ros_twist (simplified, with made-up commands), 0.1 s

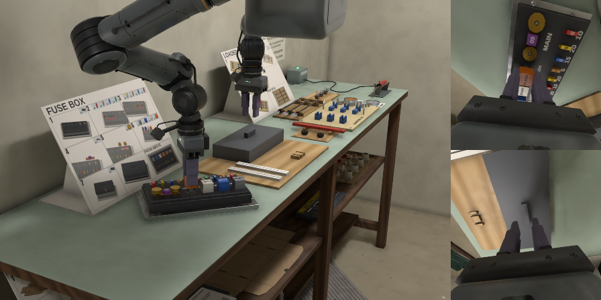R 247 -450 135, 0 1 -100, 99 -14 0, 26. L 249 43 87, 0 0 -100, 59 -81 0, 27. Base. Camera -314 1338 649, 32 -89 -33, -94 -34 1

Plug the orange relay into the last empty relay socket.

right_twist: {linear: {x: 0.003, y: 0.006, z: -0.030}, angular: {x: -0.04, y: -0.02, z: -0.04}}
right_gripper: {position: 0.026}
left_twist: {linear: {x: 0.004, y: 0.002, z: -0.006}, angular: {x: 0.00, y: 0.00, z: 0.00}}
left_gripper: {position: 0.000}
cmd_vel: {linear: {x: 0.000, y: 0.000}, angular: {z: 0.00}}
